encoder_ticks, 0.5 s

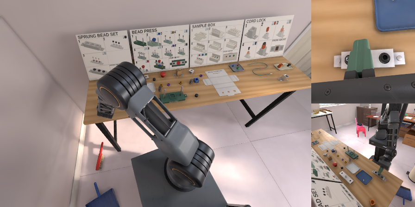R joints -35 44 109 -119 37 -29, 563 230 55, 81 -8 -58, -9 -100 0, 0. Torso joints 485. Camera 8 141 703, 54 -20 -81, -35 -94 0
1651,2550,3289,692,2469,1716,0,485

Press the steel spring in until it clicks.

1651,2560,3286,685,2472,1726,3,485
